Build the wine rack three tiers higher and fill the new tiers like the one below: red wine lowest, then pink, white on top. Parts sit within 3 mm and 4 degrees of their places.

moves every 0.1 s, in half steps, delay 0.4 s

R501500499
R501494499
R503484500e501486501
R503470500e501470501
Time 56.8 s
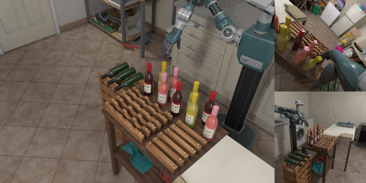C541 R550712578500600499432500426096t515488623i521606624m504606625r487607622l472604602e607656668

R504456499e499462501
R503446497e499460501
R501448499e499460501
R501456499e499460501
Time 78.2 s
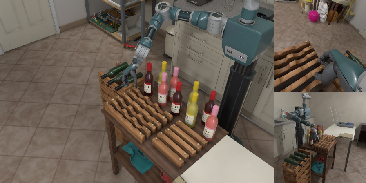C541 R484752546517592464405525519036t515522624i521573625m504572625r488573622l472575609e537672628

R525500392497476497500e474504415
R532500394500476497500
R539498395500474497500
R548500398503474497500
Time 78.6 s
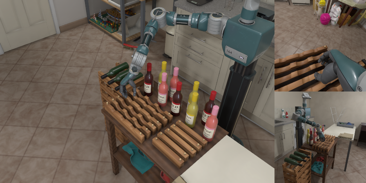C541 R485752522525590463404528501036t515522624i521573625m504572625r488573622l472575609e530674612

R553500401506474497500e494506410
R561500405506474497500e498504411
R566500408507474499500e504506411
R570500412508472500500e510508414
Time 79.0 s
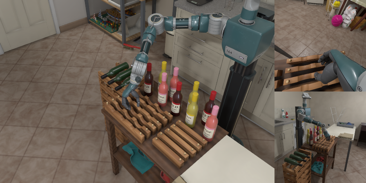C541 R491752499535588468406531483036t515522624i521573625m504572625r488573622l472575609e525675594

R573500412507472501500e514508409
R575504414508474500500e521508405
R576506415510474501500
R576510415508474503500
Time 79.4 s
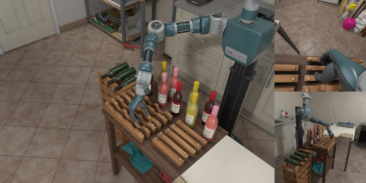C541 R504753479542589480412534467036t515522624i521573625m504572625r488573622l472575609e524677575

R573516418508474503500
R566526428507478501500
R556532440507482501500e551524424
R537536463504488501500e541522445
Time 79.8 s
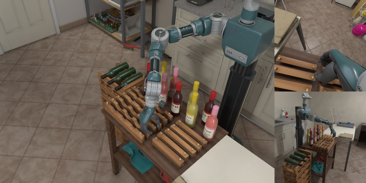C541 R519754460544590495420537452036t515522624i521573625m504572625r488573622l472575609e529678555

R517534483
R506524497499498501500
hold
hold
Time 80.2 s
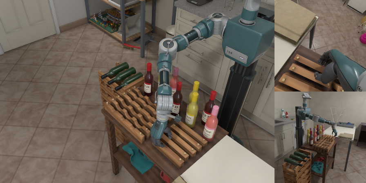C541 R533759445543590508429539441036t515522624i521573625m504572625r488573622l472575609e538683536

hold
hold
R500504500
R499510499
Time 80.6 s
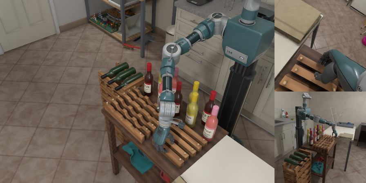C541 R535765443542590510431539439036t515522624i521573625m504572625r488573622l472575609e542686533

R501518499
R503524500
R503534503
R504540501
R504536501
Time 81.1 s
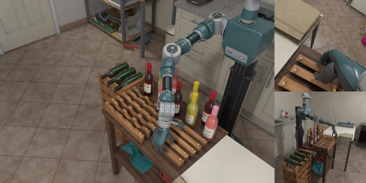C541 R534766443542590510431539439036t515522624i521573625m504572625r488573622l472575609e542687532

R503526500
R503516500
R503510500
hold
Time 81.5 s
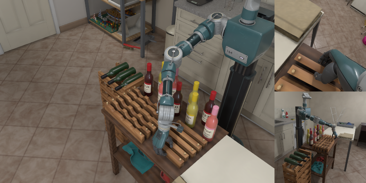C541 R534773443542590510431539439036t515522624i521573625m504572625r488573622l472575609e545691531

Rt500499500
hold
hold
Rt499500501
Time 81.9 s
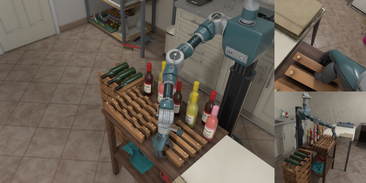C541 R534777442542590510431539439036t515522624i521573625m504572625r488573622l472575609e547694530

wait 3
Rt502510500i500495501m500495501
Rt502516498i501494500m500492499
Rt503522496i501490498m500490497
Rt502522494i501490497m501490496
Rt501522494i501490498
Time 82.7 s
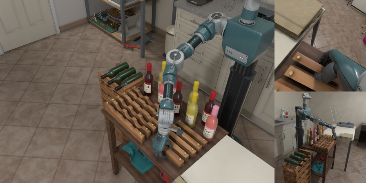C541 R534777442542590510431539439037t514521625i521573625m504572625r488573622l472575609e547694530

Rt500522493i501490497
Rm500491497
hold
Ri499490498
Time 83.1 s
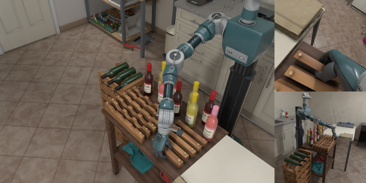C541 R534777442542590510431539439025t516529625i522568625m504569625r488573622l472575609e547694530

hold
hold
R504476501
R504450501
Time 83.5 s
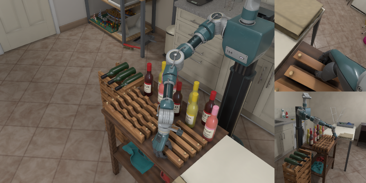C541 R534777442542590510431539439024t516529625i524568625m504569625r488573622l472575609e547694530

R503422500e475452511
R501408501e475444511
R501406501e479446510
R503414500
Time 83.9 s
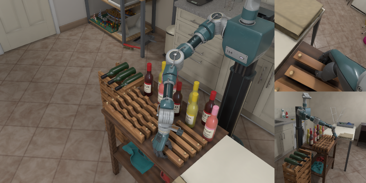C541 R535776442542590510431539439024t515530625i525568625m504570625r488573622l472575609e546693530

R503432500
R503450500
R503474500
R503490500
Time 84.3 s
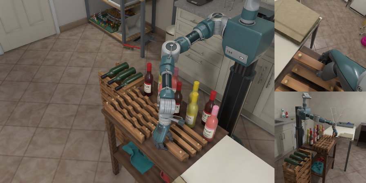C541 R534758443542590509431538439024t515530625i525568626m504570625r488573622l472575609e540682534

hold
hold
hold
hold
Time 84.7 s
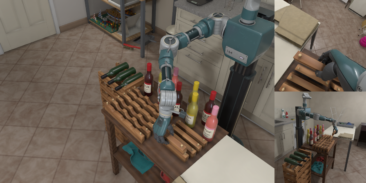C541 R534747442542590510431539439024t515530625i525568626m504570625r488573622l472575609e538676535

hold
B500495500
B500485500
B500474500
B500465500
B500457500
B500451501
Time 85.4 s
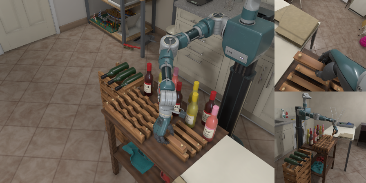C541 R534747443542590510431539439024t515530625i525568626m504570625r488573622l472575609e538676536

B500448501
B499447500
B499448500
B500451500
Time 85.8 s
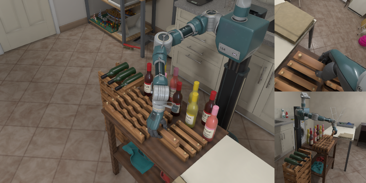C541 R525747453542590510431539439024t515530625i525568626m504570625r488573622l472575609e529676546

B500456501
B500463500
B500471500
B500480500
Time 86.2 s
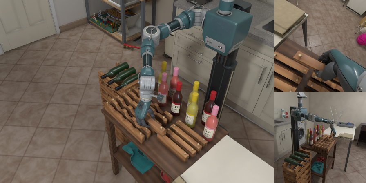C541 R511747471542590510431539439024t515530625i525568626m504570625r488573622l472575609e514676564

B500491501
hold
hold
hold
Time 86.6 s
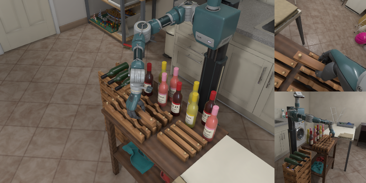C541 R500747484542590510431539439024t515530625i525568626m504570625r488573622l472575609e504676576

hold
hold
hold
hold
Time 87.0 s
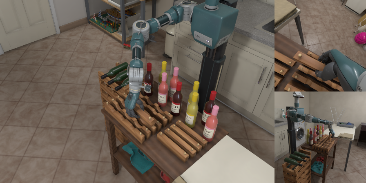C541 R499747485542590510431539439024t515530625i525568626m504570625r488573622l472575609e502676578

hold
R496498521499506501500
R486498545499514501500
R472500571497522500500
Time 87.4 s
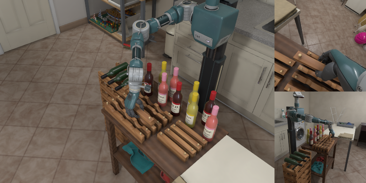C541 R499747486542590510431539439024t515530625i525568626m504570625r488573622l472575609e502676578

R468502586496528501500
R463504599496530501500e461484593
R465504603496532501500
R463506605497532503500
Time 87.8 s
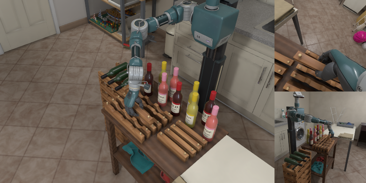C541 R497747490542591507428538442024t515530625i525568626m504570625r488573622l472575609e499676583

R463508605497530503500
R463508605497530503500e489496599
R463508605497532503500e495492596
R463506605497530503500e500496591
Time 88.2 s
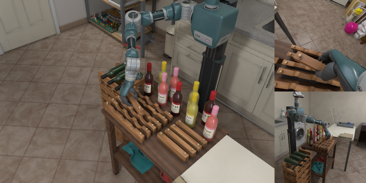C541 R489748510541591495416536458024t515530625i525568626m504570625r488573622l472575609e490672604

R465508606500530503500e507504595
R466508605500530503500e513502592
R465510603499530504500e517502585
R466514605500528503500e521504583
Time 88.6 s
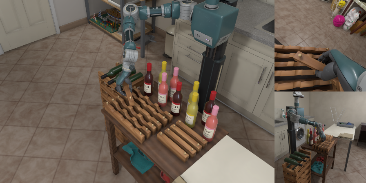C541 R480750532537591483408533478024t515530625i525568626m504570625r488573622l472575609e488671626

R468514603500528503500e524500578
R468514603501528504500
R468514603503528503500
R468516603503528503500
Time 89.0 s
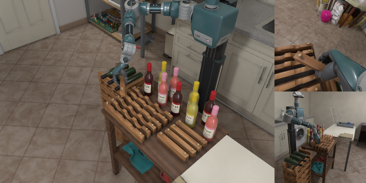C541 R472752555529592474405530499024t515530625i525568626m504570625r488573622l472575609e490672646

R469516602503526503500
R469518602503526503500
R471520603503526503500
R471520603504526501500
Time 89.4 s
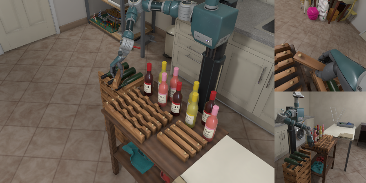C541 R464756577522593469406528520024t515530625i525568626m504570625r488573622l472575609e496672662

R471520603504526501500
R469522602504526501500
R471524603504526501500
R472526602504526501500
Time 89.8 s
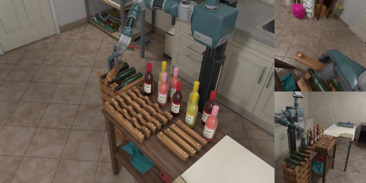C541 R457760600514593467411526538024t515530625i525568626m504570625r488573622l472575609e504672675

R471528600503524500500
R472532599503524500500
R472536596506524500500
R476542583506520500500
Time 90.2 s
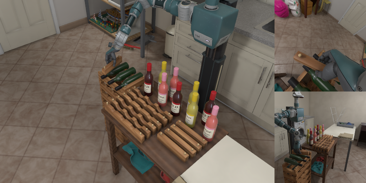C541 R449766622507594468420525555024t515530625i525568626m504570625r488573622l472575609e510672682

R480546565503516500500e480510480
R489544540501510501500e477508475
R494536517
R501522504
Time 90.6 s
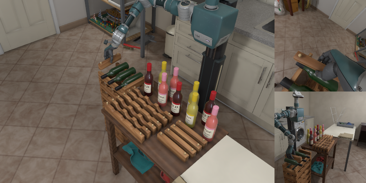C541 R442773644501595469432523570024t515530625i525568626m504570625r488573622l472575609e512672684

hold
hold
hold
hold
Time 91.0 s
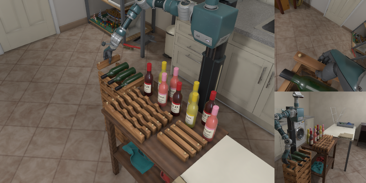C541 R439783654499595470438523575024t515530625i525568626m504570625r488573622l472575609e508674680

hold
hold
R503496497
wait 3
R503500500
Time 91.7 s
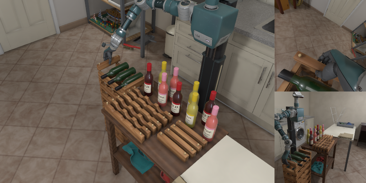C541 R439784654499596470438522575024t515530625i525568626m504570625r488573622l472575609e508675679

R504506499499502499500
R504508499
R504508499
R504508499
R503508497
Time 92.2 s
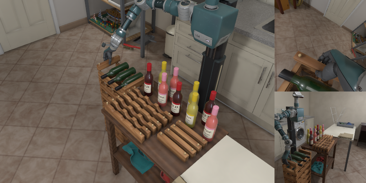C541 R439785654499595470438522575024t515530625i525568626m504570625r488573622l472575609e507675679

R503508497
R503510500
R503510500
R504512499
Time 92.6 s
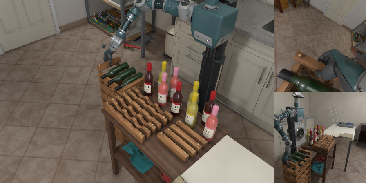C541 R439787653499595470438523575024t515530625i525568626m504570625r488573622l472575609e506676678

R503508497
R504504499
hold
hold
